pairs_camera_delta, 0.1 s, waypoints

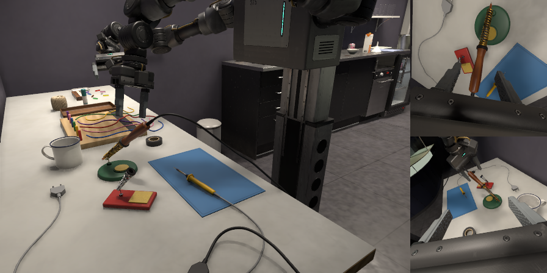R -324 -224 997, 34 65 -68, -94 19 -30, 110. L -205 -65 774, -8 99 7, 62 -1 78, 66. Camera 417, -2 -93 -37

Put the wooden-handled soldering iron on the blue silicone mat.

R: position x=+1 y=+0 z=-2 rotation rx=+0.1 ry=+0.0 rz=+0.0 | L: position x=+0 y=+4 z=+1 rotation rx=+0.1 ry=+0.4 rz=+0.2
